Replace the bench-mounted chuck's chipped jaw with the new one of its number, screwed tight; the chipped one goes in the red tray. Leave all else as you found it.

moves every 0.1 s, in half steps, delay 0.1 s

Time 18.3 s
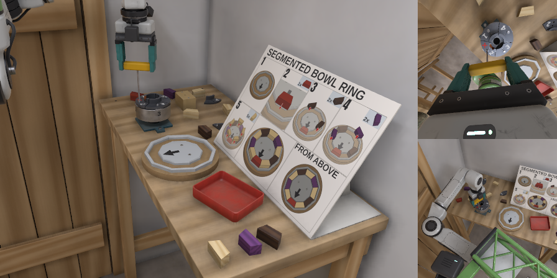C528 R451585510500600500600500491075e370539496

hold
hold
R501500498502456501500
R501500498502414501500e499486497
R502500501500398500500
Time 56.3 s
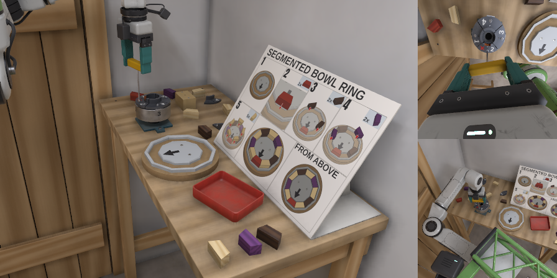C528 R450584510500600500568500426075e371541496

R501500498500420500500e501488498
R501500498500402500500
R501500498500402500500e497484496
R502500501500402500500
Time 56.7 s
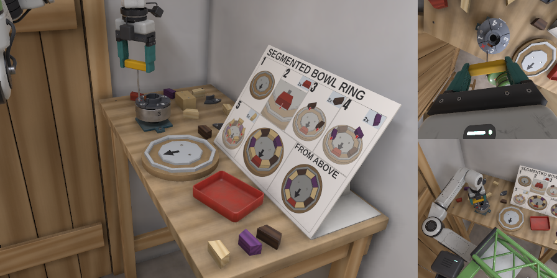C528 R451584509500600500597500474075e370538496

R502500501500402500500e504482497
R502500501500402500500
R500500500500400500500e500482496
R500500500500400500500
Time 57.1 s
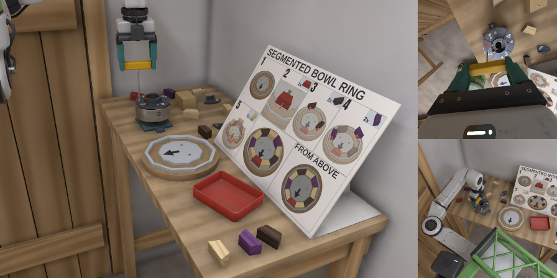C528 R451584510500600500590500545075e370535495

R499500502500402500500e500482496
R499500502500402500500
R501500503500408500500e502482496
R500500500499442502500
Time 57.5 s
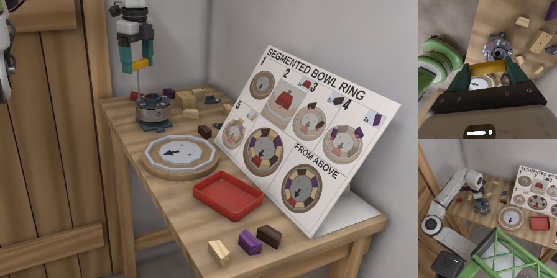C528 R451584510500600500537500593075e370531494

R500500500500478500500
hold
hold
R500488500
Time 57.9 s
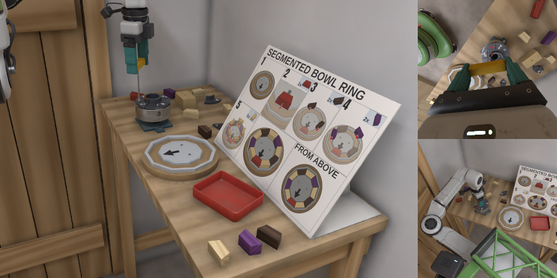C528 R451584510500600500520500598075e370531494

R504472502500498500500
R510460511500490500500
R520460527499478502500
R539478549500460500500e551482509
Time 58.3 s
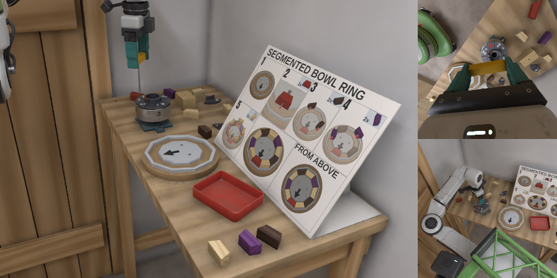C528 R452578512500600500515500599075e373527494

R554500568500444500500e568494515
R563514578502436501500e581504516
R564516581502434501500e588510515
R564518581503434499500e593512513
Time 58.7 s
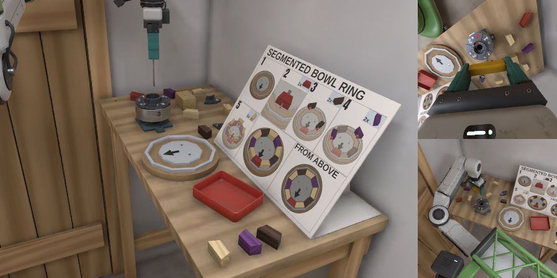C528 R464578526499600499474501597075e390528497

R564518581503434499500
R564520579503436499500
R558524574502440501500
R542532555502456501500
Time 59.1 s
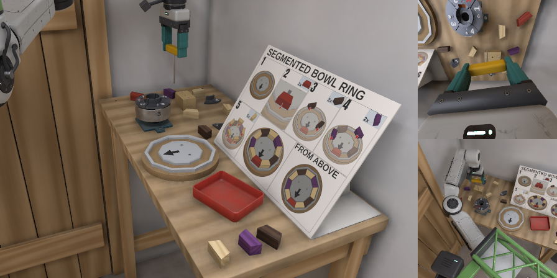C528 R478582543500600499433501574075e412533498

R525538532503474499500
R510534516503488499500
R505526504
R502514501500498500500
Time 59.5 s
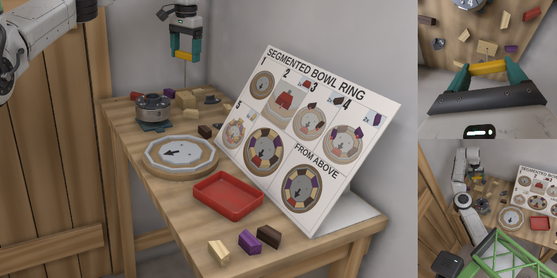C528 R482588549500600500421500561075e418537497

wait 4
R500500500
hold
hold
hold
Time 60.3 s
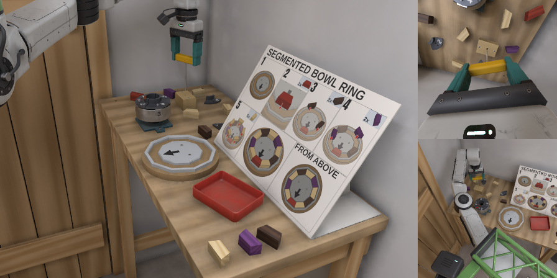C528 R482590549500600500420500561075e419538497

R499508497
R499516497
R500520500
R500516500
R500512500
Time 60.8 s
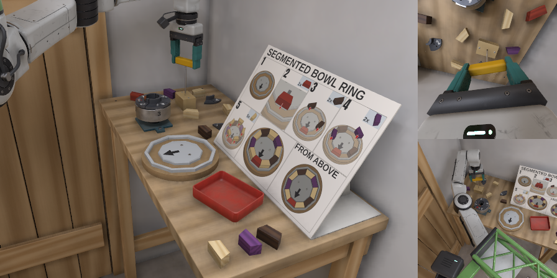C528 R482593549500600500420500561075e418540498

R500506500
R500502500
hold
hold
R500510500e498498499
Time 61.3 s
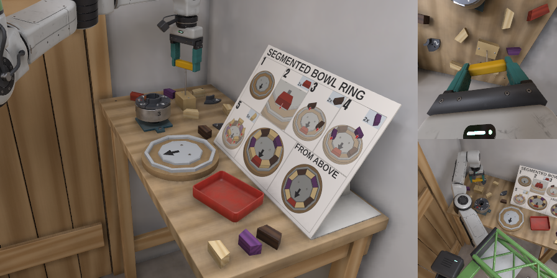C528 R482595549500600500420500561075e418541498

R501522498
R501530498
R500530500
R500520500
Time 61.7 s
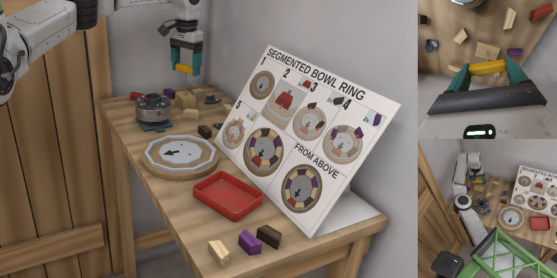C528 R483600549500600500420500561075e417543498

R500508500500500500519
hold
hold
hold
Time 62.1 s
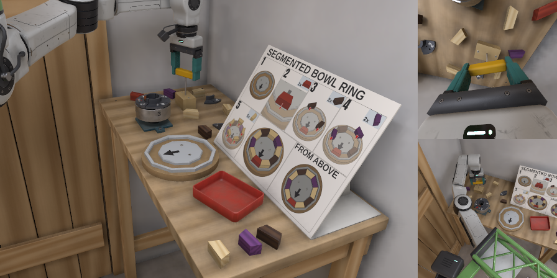C528 R482602549500600500420500561075e417544498

hold
hold
hold
hold
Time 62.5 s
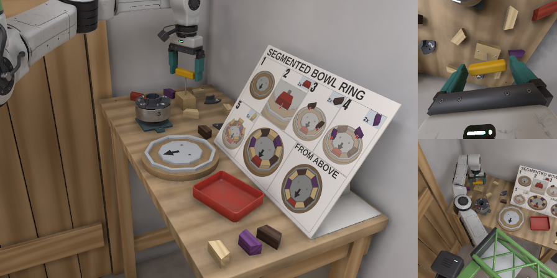C528 R483602549500600500420500561094e418544498

R498498499
R498486499
R498470499501502498460
R496452494504504497460
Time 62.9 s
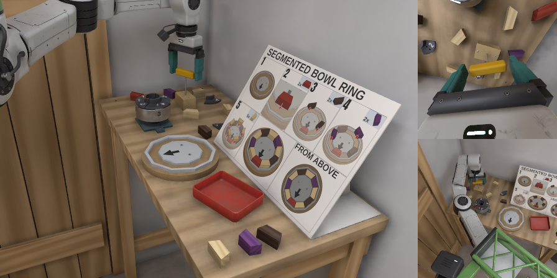C528 R482600549500600500421500561094e417542498

R489442486508504497460
R479460475516510494500e424458502
R469486463520514490500e397464502
R461502455521516488460
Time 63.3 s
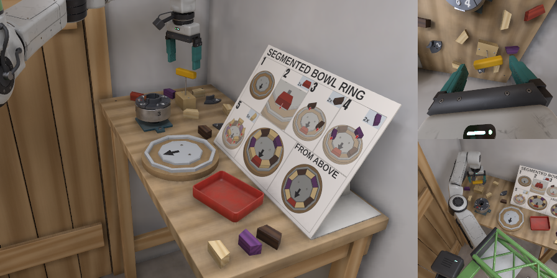C528 R479592545504600509424497565084e402534499

R454504443519520492460
R445504430518526495460
R438506420508528502462e406478480
R434508416498528508500e426478478
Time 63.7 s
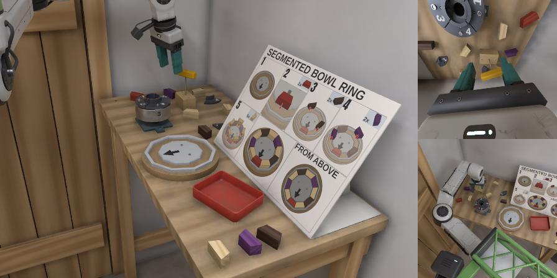C528 R468593533512597522435491576048e380530496

R433508413485528513500
R433510413474526518500
R445514430472522518500
R462520449478516514500
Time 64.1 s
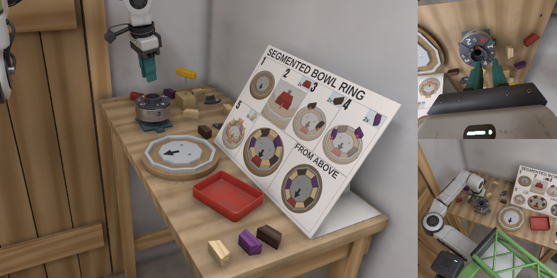C528 R454595515505599509452495588024e370529494

R478524472485508508500
R493522488493504506500e503508504
R499516497e505502503
hold
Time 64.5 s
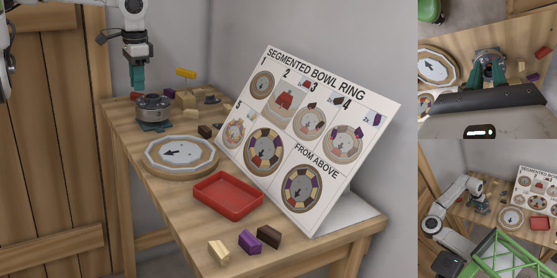C528 R450599510500600500458500591024e370532494

R500502500
hold
hold
R502512501
R502524501
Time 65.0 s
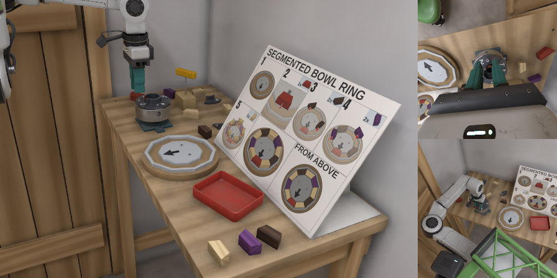C528 R450600510500600500458500591024e370532494

R502532501
R500532500
R500526500
R500518500
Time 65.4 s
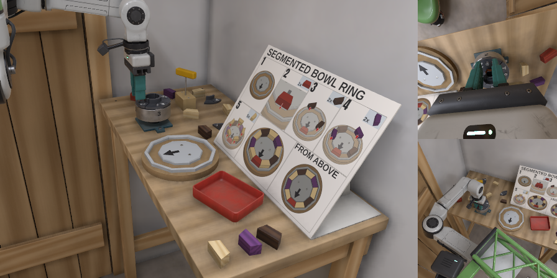C528 R450607510500600500458500591024e370536495

hold
R500502500
R500500500500500500476
hold
hold
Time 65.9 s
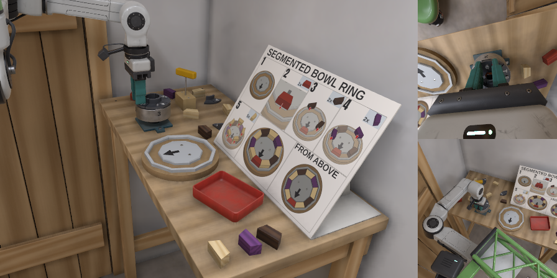C528 R450609510500600500458500591024e370537496

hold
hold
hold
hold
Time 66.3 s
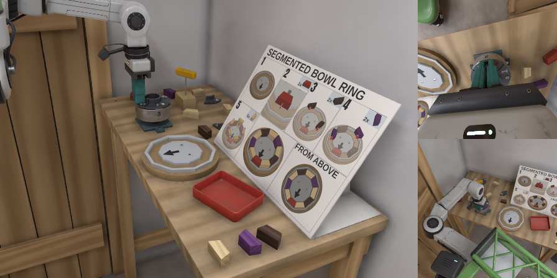C528 R451609510500600500458500591007e370537496

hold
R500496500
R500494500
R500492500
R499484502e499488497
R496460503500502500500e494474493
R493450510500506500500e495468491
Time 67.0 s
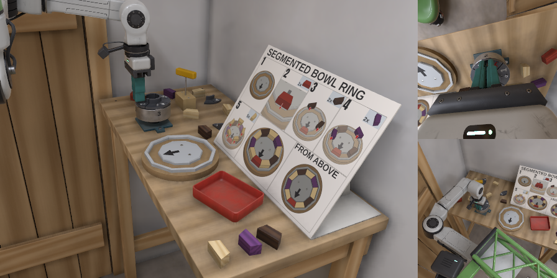C528 R450605510500600500458500591007e370535495

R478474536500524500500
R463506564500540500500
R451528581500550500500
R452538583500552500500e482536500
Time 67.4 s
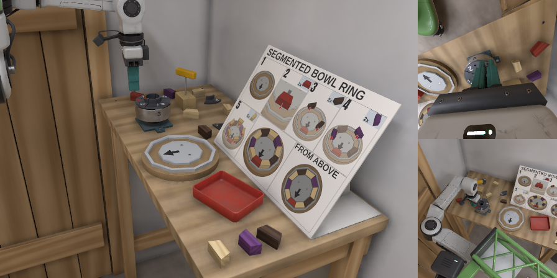C528 R443604522500600500482500598008e366537494

R458552571500544500500e490536502
R472566551502532501500
R485578526502518501500
R496578509
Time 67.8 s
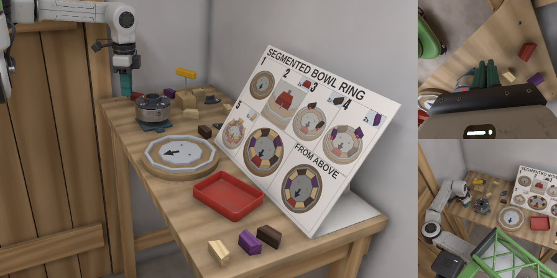C528 R437617533500600499507501600007e365547495

R499558502
R500530500e504510502
R501512498
R501504498
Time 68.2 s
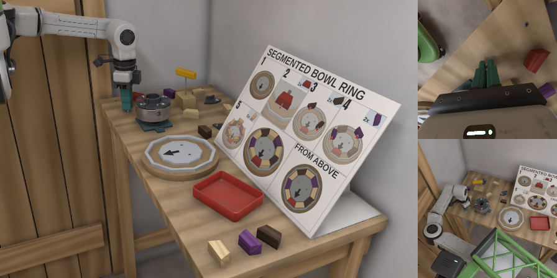C528 R437626534500600500507500600007e366551495

hold
hold
R500502500500500500515
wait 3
R500500500
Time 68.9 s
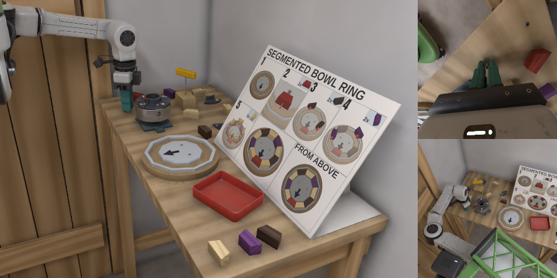C528 R437626534500600500507500600020e366551496

hold
R500490500
R500476500
R504456495500508500500
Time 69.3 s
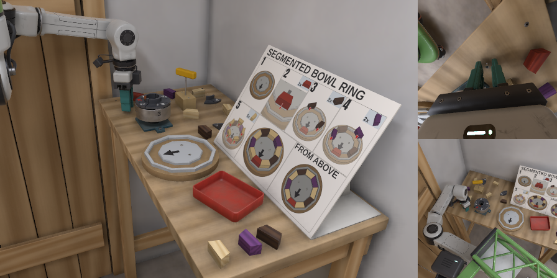C528 R437624534500600500507500600022e366550495

R511434485500518500500
R524424474500536500500e505456498
R538428458500558500500e511460501
R546434449500574500500e519464502
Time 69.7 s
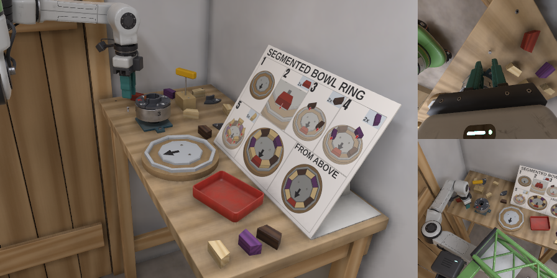C528 R442609528500600500533500594022e367542495

R551436444500578500500e525466503
R550440446500576500500e527472504
R549444448498574499500e529478505
R538468456497562501500e526490506
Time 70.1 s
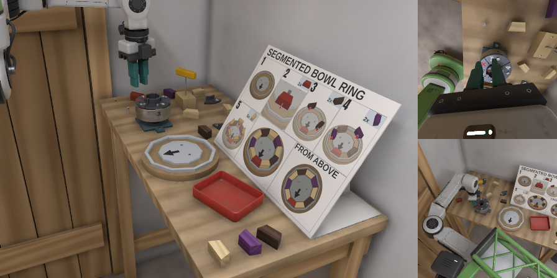C528 R452597517500600500579500562022e372536496

R525498470500542500500e517504506
R514518484500522500500e511510505
R505524494500508500500
R504518497500502500500
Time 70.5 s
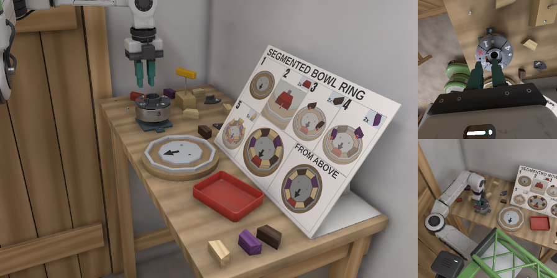C528 R456599513500600500590500544022e375537497

R500510500
R500504500
hold
hold
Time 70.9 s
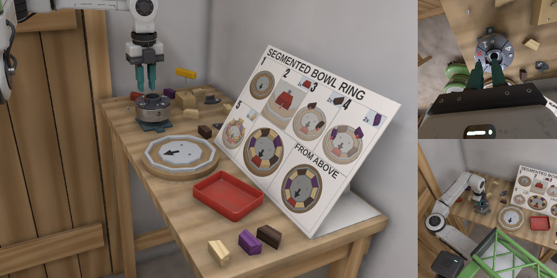C528 R456600513500600500590500544022e375538497

R498512499
R498526499
R498534499
R500532500
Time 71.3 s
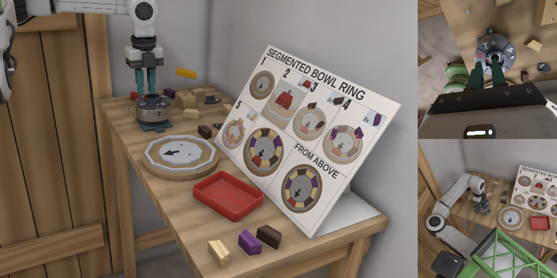C528 R455605512500600500590500544022e374541497

R501524498
R500516500
R500508500
R500504500
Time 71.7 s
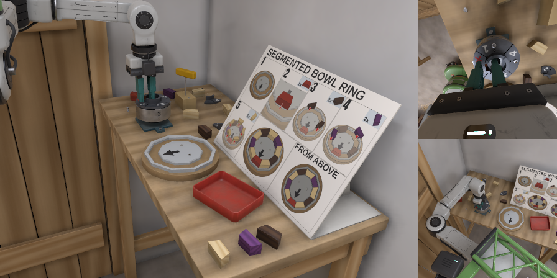C528 R455609513500600500590500544022e374544498

hold
R500500500500500500478
hold
hold
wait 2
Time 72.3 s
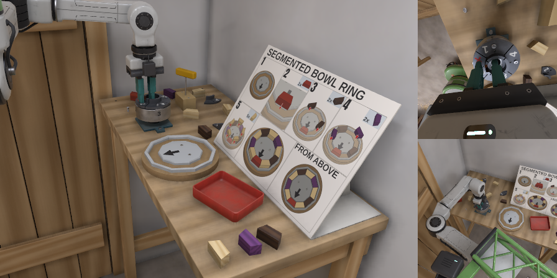C528 R455609513500600500590500544017e375544498

hold
hold
hold
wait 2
R500482500
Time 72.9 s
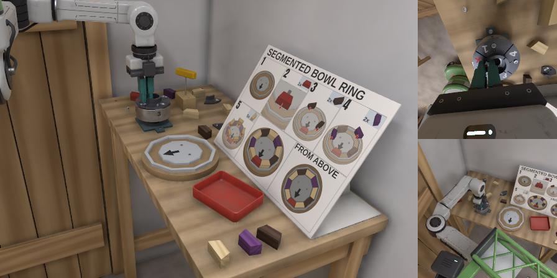C528 R456609512500600500590500544010e375544498

R501462498501500498500e495474496
R508442488505502494500e493460492
R521438474510504489500
R540460453515508478500
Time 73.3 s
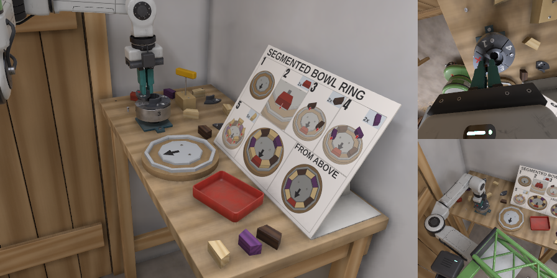C528 R457599510504600503590495542010e373538496

R555488435520512472500
R562504421522514473500
R563506417520514476500e522498506
R563508415517514484500e541490511
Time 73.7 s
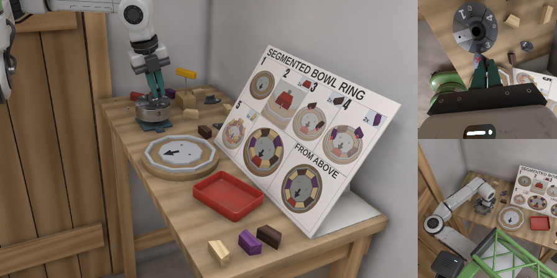C528 R470598494524595517591471531010e374538497

R561510414512514488500e560492513
R561510414510514494500e577494514
R559510413508514497500e592490510
R557510412506514501500
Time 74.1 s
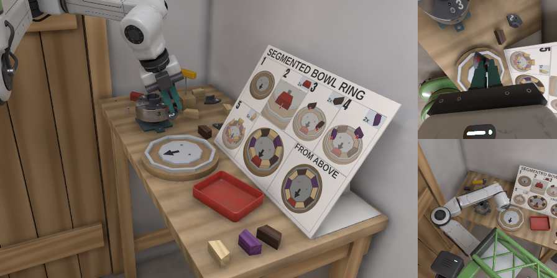C528 R483601476532592522591464519010e390536499

R557510412505514503500
R557510412505514504500
R557510412502514505500e619494483
R555510411498514508500
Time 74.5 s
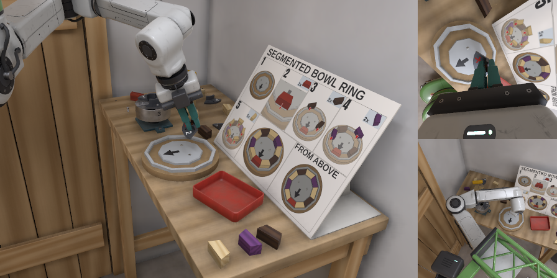C528 R495603457531593521594466509010e415535498

R553510410496514514500
R553512410493514519500
R552512409490514522500e612516455
R550512409485514528500e605522452
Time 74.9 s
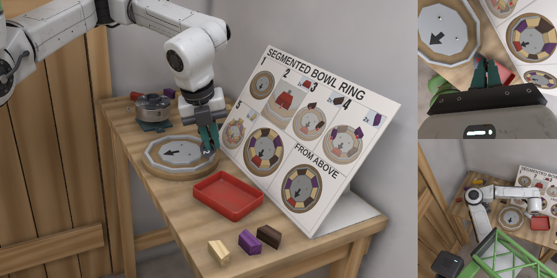C528 R506606437521597514598479500010e439538490

R546514411481514531500e597532449
R536518429483512527500e577534454
R524522449486508520500
R512524475
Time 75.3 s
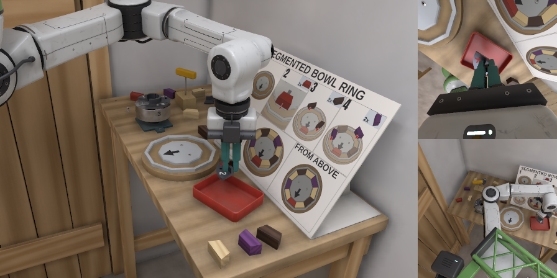C528 R513610422501600502600499493010e456544480

R504522491496500503500
R500512500
R500506500
hold
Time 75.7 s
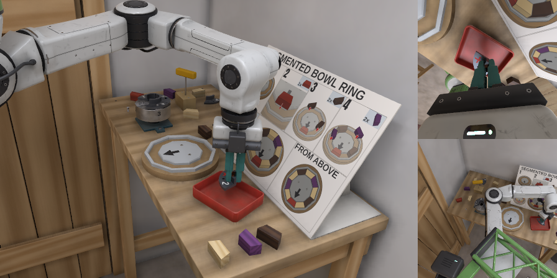C528 R514613421500600500600500493010e457547480

hold
hold
R503508504
R506520507
R504534506
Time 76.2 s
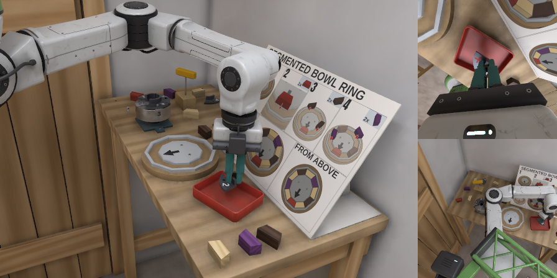C528 R515615421500600500600500493010e457549480

R501540503
R499540502e504518502
R502532501
R500520500
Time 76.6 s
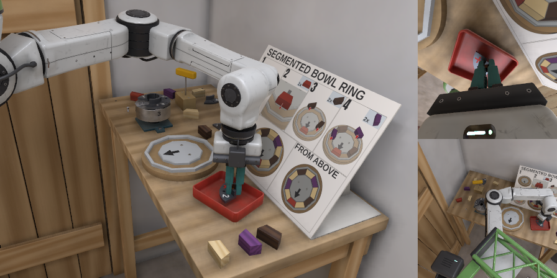C528 R515623422500600500600500493010e457552480

R500512500
R500506500
hold
hold
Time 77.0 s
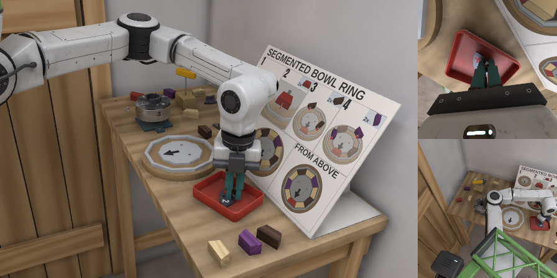C528 R515625422500600500600500493010e457554480

R500500500500500500511
hold
hold
hold
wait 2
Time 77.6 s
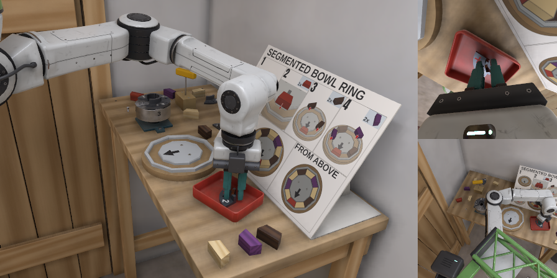C528 R515625422500600500600500493021e457554480

R500498500
R500486500
R499470502501498498500
R494456517504492491500
